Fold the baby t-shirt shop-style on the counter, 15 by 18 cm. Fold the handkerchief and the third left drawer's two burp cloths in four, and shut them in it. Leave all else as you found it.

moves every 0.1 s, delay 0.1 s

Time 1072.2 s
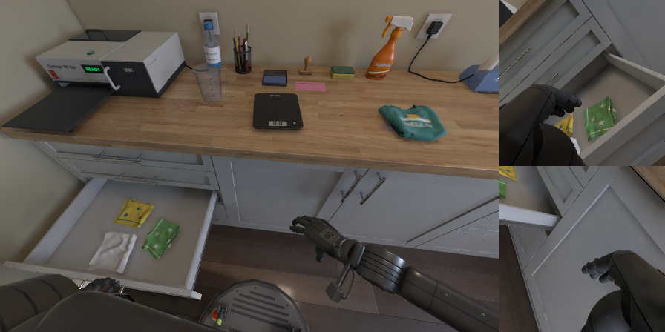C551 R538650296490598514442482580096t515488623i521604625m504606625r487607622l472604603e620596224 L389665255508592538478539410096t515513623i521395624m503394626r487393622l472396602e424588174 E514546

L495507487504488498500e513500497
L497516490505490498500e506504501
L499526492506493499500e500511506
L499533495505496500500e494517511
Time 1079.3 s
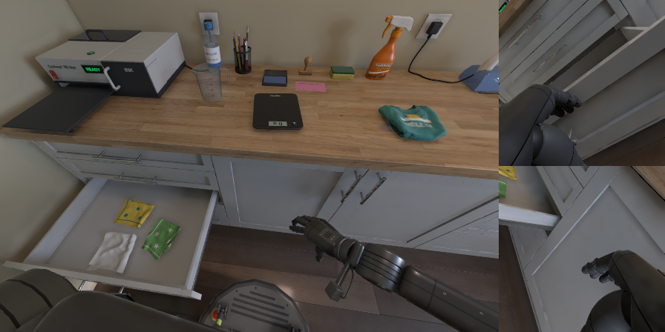C551 R538650296490598514442482580096t515488623i521604625m504606625r487607622l472604603e620596224 L387697252503587550495550414096t515513623i521395624m503394626r487393622l472396602e426609190 E514546

L501499507
L501500506
L501500506
L501500507
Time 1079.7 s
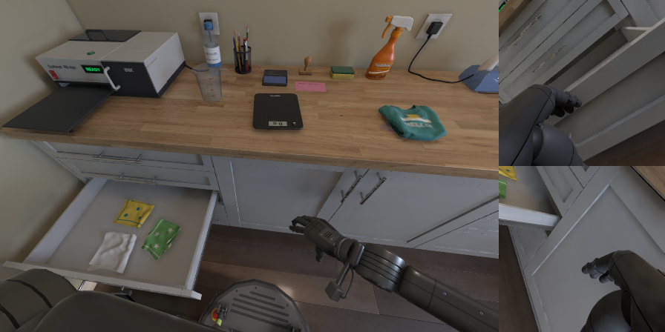C551 R537650296490598514442482580096t515488623i521604625m504606625r487607622l472604603e620596224 L388697255503587550495550414096t515513623i521395624m503394626r487393622l472396602e426609190 E514546

L501499507
L501499507
L501499507
L502500508
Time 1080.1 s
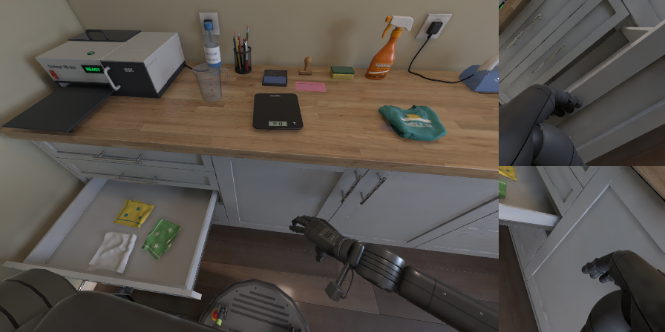C551 R537650296490598514442482580096t515488623i521604625m504606625r487607622l472604603e619596225 L388697257503586550495550414096t515513623i521397625m503394626r487393622l472396602e426610191 E514546

R500500501 L502500509i500497499
L501500509i500496498
L501500508
L501500507i501495498
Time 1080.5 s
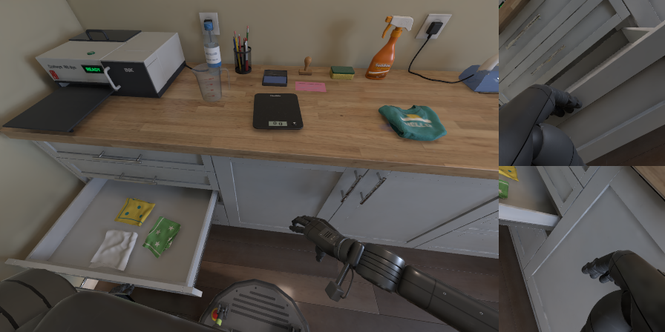C551 R538650296490598514442482580096t515488623i521604625m504606625r487607622l472604603e620596224 L388697259503586550495550414096t515513623i521397625m504395626r487393622l472396602e426610191 E514546

Li501494498
Lm501498499
Li501493497
L501500503
hold
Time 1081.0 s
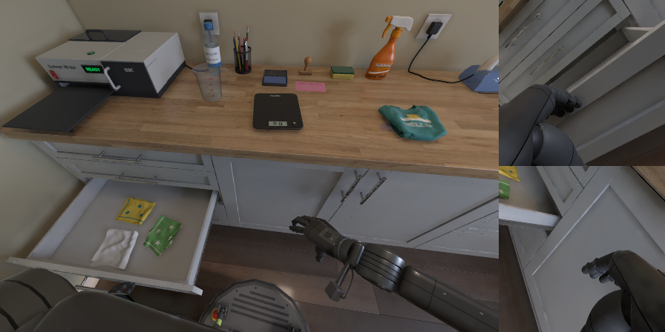C551 R538650296490598514442482580096t515488623i521604625m504606625r487607622l472604603e620596224 L388697260503586550495550414096t515513623i521396625m504393625r487393622l472396602e426611191 E514546

Li501493497
Li501492497
Lm499500501
L501500504
L501499508i501493497
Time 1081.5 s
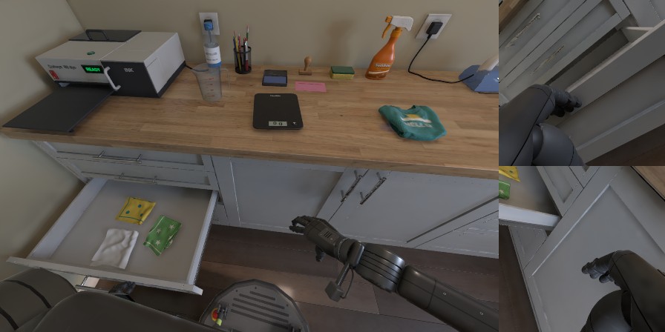C551 R538650296490598514442482580096t515488623i521604625m504606625r487607622l472604603e620596224 L388697260503587550495550414096t515513623i521395624m504393625r487393622l472396602e426611191 E514546

L502499513e496500501
L502499518i502493497
L503499521m501500500
L504499523
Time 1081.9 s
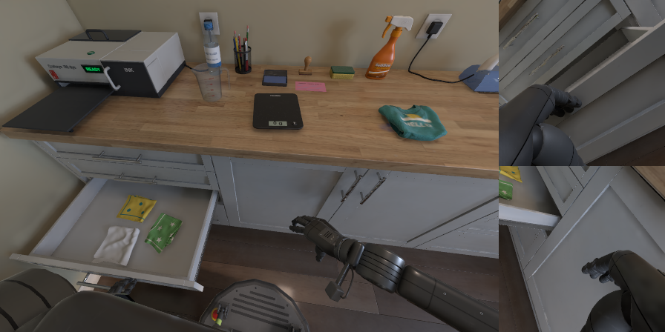C551 R537650296490598514442482580096t515488623i521604625m504606625r487607622l472604603e620596225 L389697264503587550495550414096t515513623i521395625m503393626r487393622l472396602e425611192 E514546

L504499524
L504499524
L504499524i502492496
L504499524
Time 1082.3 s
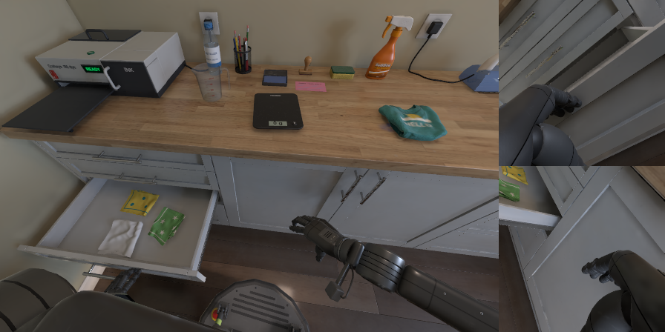C551 R538650296490598514442482580096t515488623i521604625m504606625r487607622l472604603e620596224 L390697272503587550495550414096t515513623i521395624m504393626r487393622l472396602e425613194 E514546

L504499525
L504499525
L504499525i501491496e494504508
L504499524
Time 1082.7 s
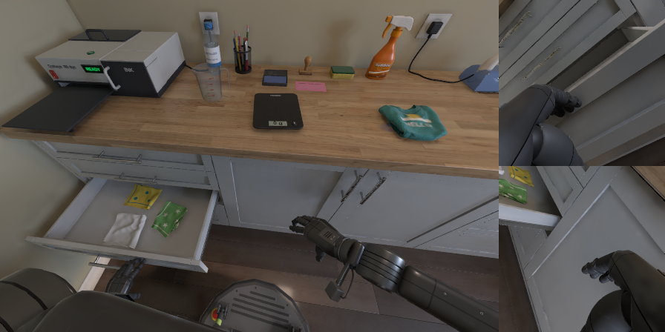C551 R538650296490598514442482580096t515488623i521604625m504606625r487607622l472604603e620596224 L391697281503587550495550414096t515513623i521395624m504393626r487393622l472396602e424615198 E514546

L505499525
L504499525
L504499524i502491496
L504499524
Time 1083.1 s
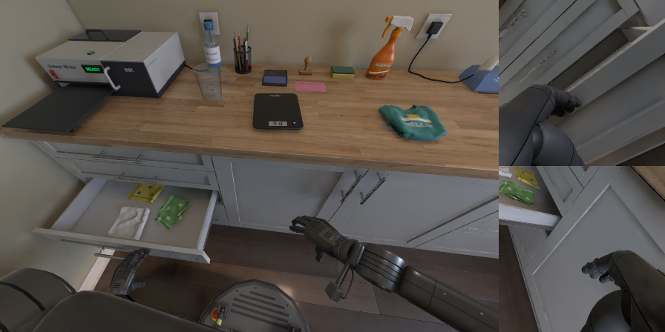C551 R538650296490598514442482580096t515488623i521604625m504606625r487607622l472604603e620596224 L393697290503587550495550414096t515513623i521395624m504393626r487393622l472396602e422617201 E514546

L504499524
L504499525
L504499525e492504511
L505499524
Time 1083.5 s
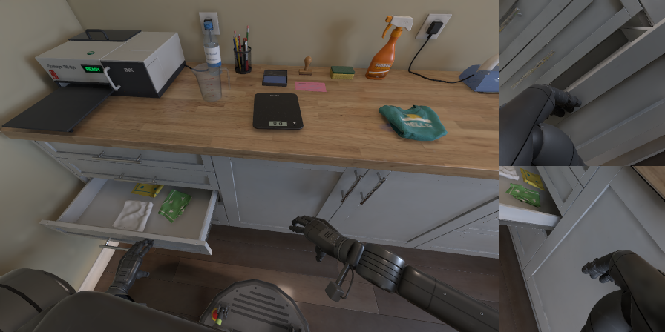C551 R538650296490598514442482580096t515488623i521604625m504606625r487607622l472604603e620596224 L394697299503587550495550414096t515513623i521394624m504393626r487393622l472396602e421619205 E514546

L505499524
L505499524
L504499524
L504499524
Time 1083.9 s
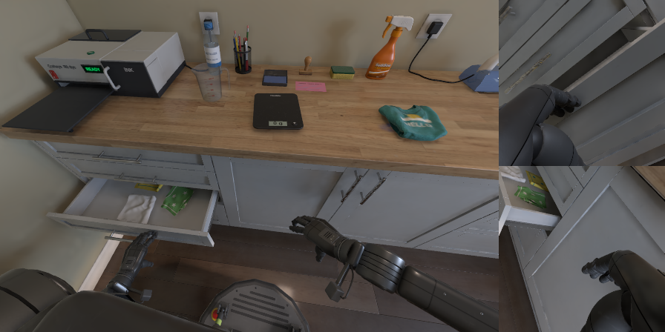C551 R537650296490598514442482580096t515488623i521604625m504606625r487607622l472604603e620596224 L395697307503587550495550414096t515513623i521394624m504393626r487393622l472396602e419621210 E514546

L504499524
L504499524i502492496
L504499524
L504499524
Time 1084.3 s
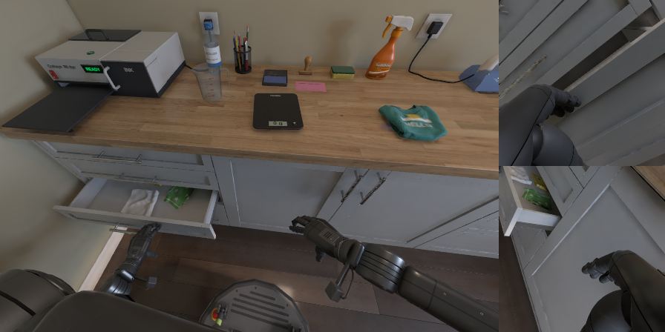C551 R537650296490598514442482580096t515488623i521604625m504606625r487607622l472604603e620596224 L396697315503586550495550414096t515513623i521394624m504393626r487393622l472396602e418623215 E514546

L505499524e492503515
L505499524
L504499524i503491495
L504499524
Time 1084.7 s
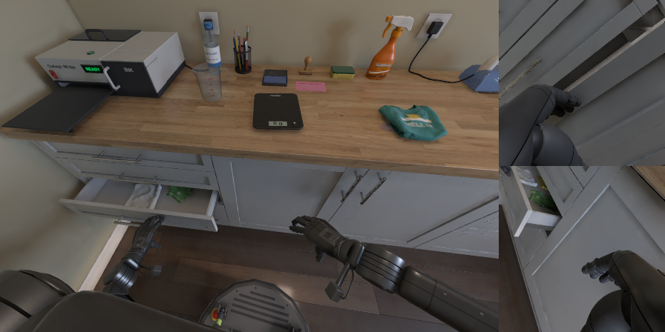C551 R538650296490598514442482580096t515488623i521604625m504606625r487607622l472604603e620596224 L398697324503586550495550414096t515513623i521394624m504393626r487393622l472396602e416625221 E514546

L505499524
L505499524i502491495
L504499525
L504499524
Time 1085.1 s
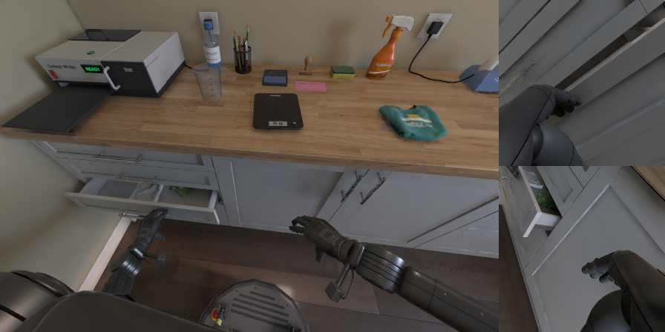C551 R537650296490598514442482580096t515488623i521604625m504606625r487607622l472604603e620596224 L399698332503587550495550414096t515513623i522393624m504393626r487393622l472396602e415626228 E514546

L504499524
L504499524
L504499523i501491495
L504499521i501491495
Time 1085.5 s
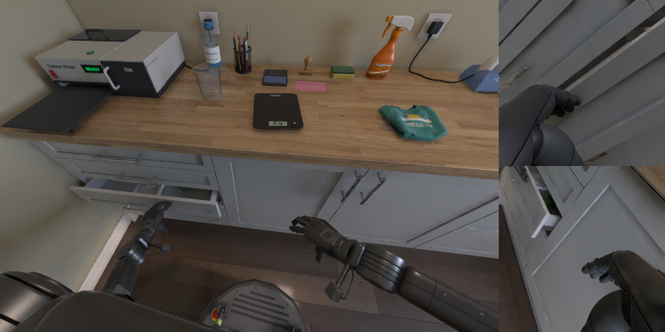C551 R537650296490598514442482580096t515488623i521604625m504606625r487607622l472604603e620596224 L400698341503586550495550414096t515513623i522392624m504393626r487393622l472396602e414628235 E514546

L503499517
L502498514i501492496e495499511
L502498509
Li500493496
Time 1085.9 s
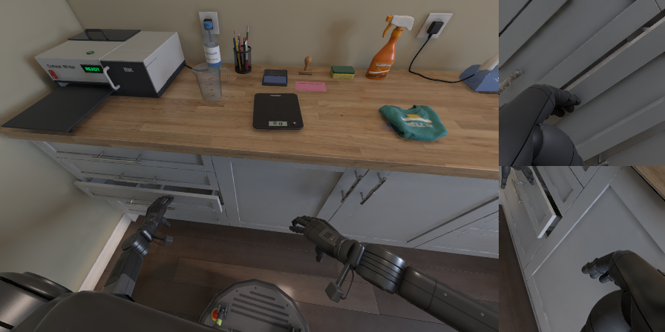C551 R537650296490598514442482580096t515488623i521604625m504606625r487607622l472604603e620596224 L401698347503587550495550414096t515512623i522392623m504393626r487393622l472396602e413628239 E514546

hold
hold
Li500494496
L500499502
hold
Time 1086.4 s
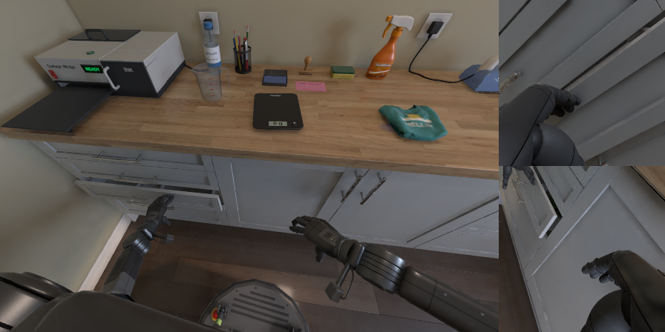C551 R537650296490598514442482580096t515488623i521604625m504606625r487607622l472604603e620596224 L401697347503587550495550414096t515512623i521392623m504393626r487393622l472396602e413628239 E514546

hold
Li500494497
hold
hold
hold
Li500494497
hold
hold
Li500494497
hold
hold
hold
hold
Li500494497
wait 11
L500500502
L501500503
L501500504
L501500506i500494497
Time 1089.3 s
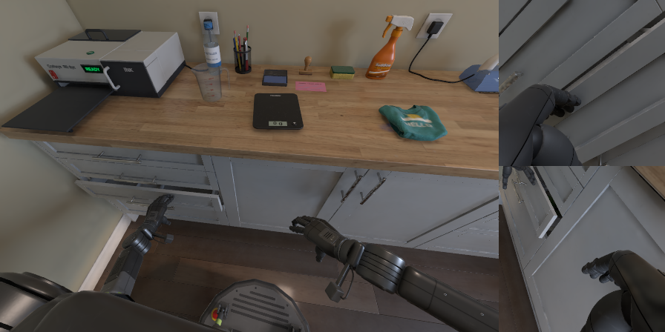C551 R537650296490598514442482580096t515488623i521604625m504606625r487607622l472604603e620596224 L401697348503586550495550414096t515512623i521393624m504393626r487393622l472396602e414628240 E514546

L501500507
L501500508
L501500508
L501500508
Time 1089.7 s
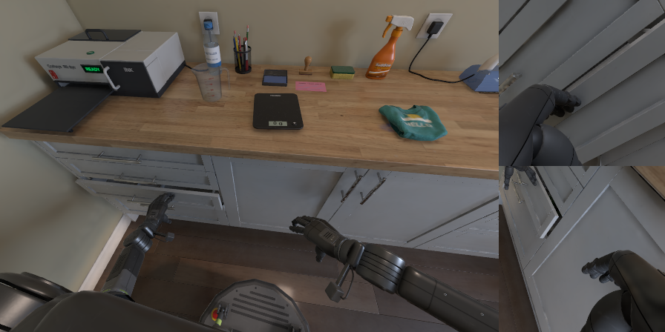C551 R537650296490598514442482580096t515488623i521604625m504606625r487607622l472604603e620596224 L401697349503586550495551414096t515512623i521393624m504393626r487393622l472396602e414628241 E514546

L501500508
L501500508
L501500508
L501500507i501493496
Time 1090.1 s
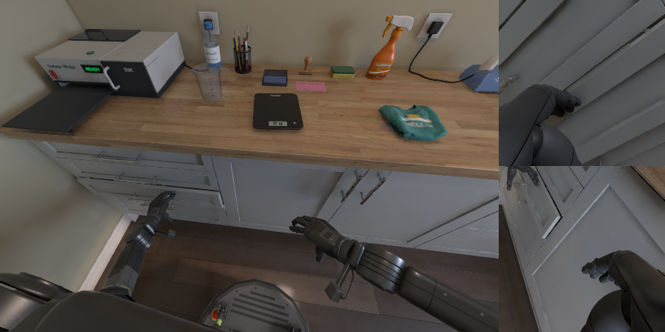C551 R537650296490598514442482580096t515488623i521604625m504606625r487607622l472604603e620596224 L402697352503586550495551414096t515512623i521393624m504393626r487393622l472396602e414628244 E514546

L501500508
L501500508
L501500507
L501500505i500501500
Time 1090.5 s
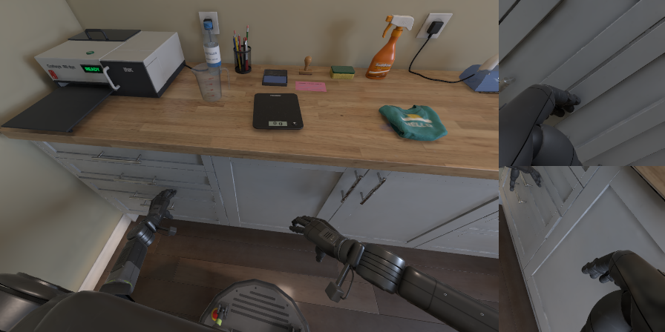C551 R537650296490598514442482580096t515488623i521604625m504606625r487607622l472604603e620596224 L402697355503586550495550414096t515512623i521390623m504393626r487393622l472396602e414628247 E514546

L501499506i500503501
L501499506i500503501
L501500506
L501500505
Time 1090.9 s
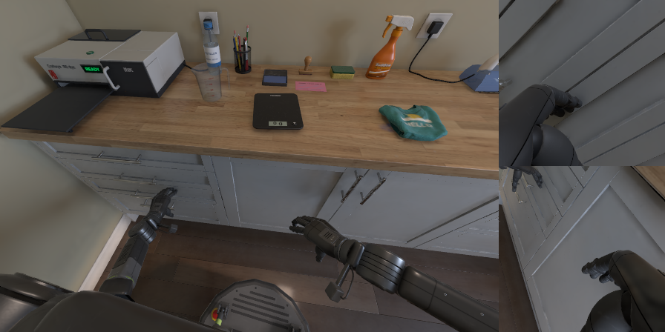C551 R537650296490598514442482580096t515488623i521604625m504606625r487607622l472604603e620596224 L403697357503586550495550414096t515512623i521397625m504394626r487393622l472396602e414628249 E514546

L501499506
L501499508i500496498m499498499
L500500501i500494498
Li500492497m499495499
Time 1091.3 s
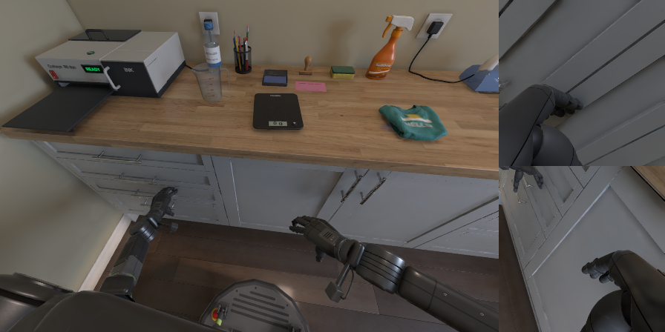C551 R537650296490598514442482580096t515488623i521604625m504606625r487607622l472604603e619596224 L403697359503586551495551414096t515512623i521400626m504398626r487394622l472396602e415628250 E514546

Li500491497m499495499
Li500492497m500496499
Li500492497
Li500492497
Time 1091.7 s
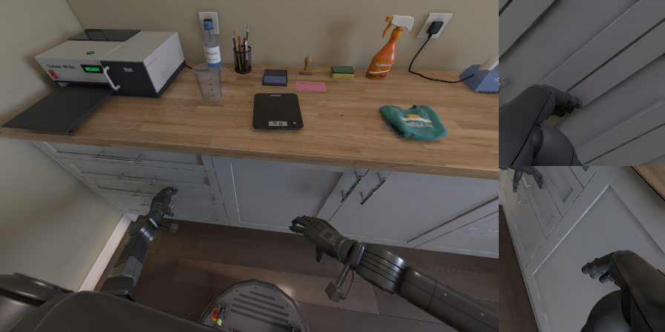C551 R537650296490598514442482580096t515488623i521604625m504606625r487607622l472604603e620596224 L403698357503586550495550414096t515512623i521397625m504394625r487394622l472396602e415628249 E514546

Li500492497
Li500492497m500498500
Li500492497
hold
Li500491496
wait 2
Lm501499500
Li500490496
hold
L501498503
Lm500500501
Li500490496
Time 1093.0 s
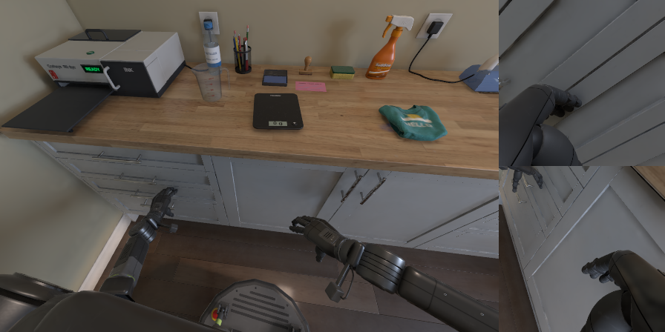C551 R537650296490598514442482580096t515488623i521604625m504606625r487607622l472604603e620596224 L403698357503587550495550414096t515512623i521395624m504393626r487394622l472396602e415628249 E514546

hold
hold
Lm500500499
Lm500501499
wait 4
Li501490495
hold
hold
hold
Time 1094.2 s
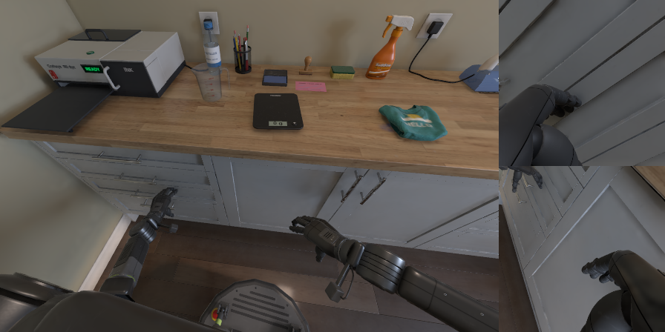C551 R537650296490598514442482580096t515488623i521604625m504606625r487607622l472604603e620596224 L403698357503587550495550413096t515512623i521395624m504394625r487394622l472396602e415628249 E514546

Li501489495
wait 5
L500497498i501488495
L499497491
L497497482
L496497475i500499500
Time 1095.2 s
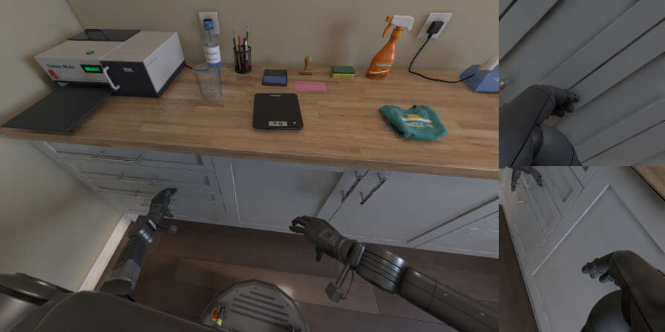C551 R537650296490598514442482580096t515488623i521604625m504606625r487607622l472604603e620596223 L402697353503586550495550414096t515512623i522384620m504394625r487394622l472396602e414628245 E514546

L495495469i499508503
L495492466499501500500i499509504
L496488466497503500500i499507503
L498484468495505500500e465477468
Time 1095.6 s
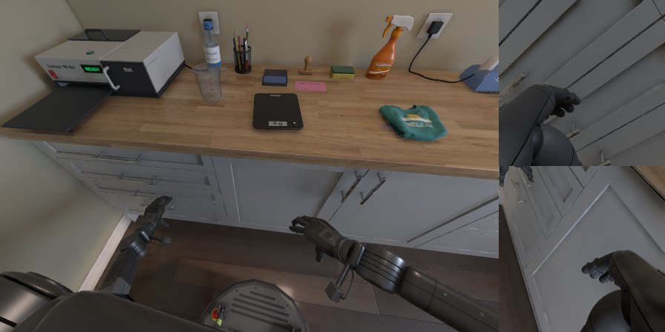C551 R537650296490598514442482580096t515488623i521604625m504606625r487607622l472604603e620596224 L400695342503587549494549413096t515513623i521392623m504394625r487394622l472396602e412627235 E514546

L501480471495506501500e459471472
L503477473495506501500e458467476
L506475476495506500500
L508473479495505500500
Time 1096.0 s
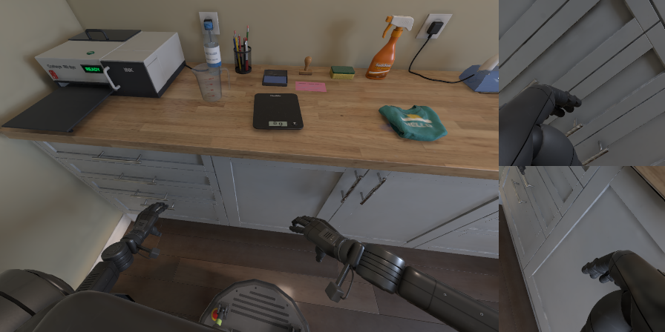C551 R538650296490598514442482580096t515488623i521604625m504606625r487607622l472604603e620596224 L401687330505590543487543411096t515512623i521394624m504394625r487394622l472396602e397616223 E514546

L509470481495505500500
L509469483496505501500
L510471486496505501500
L509474489497504500500
